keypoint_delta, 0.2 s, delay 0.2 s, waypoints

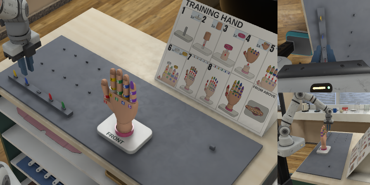R -362 925 1100, 0 100 -1, 64 1 77, 16. Camera 1906, 0 68 73, 100 0 0

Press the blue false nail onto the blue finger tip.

R486510510500500501500500501
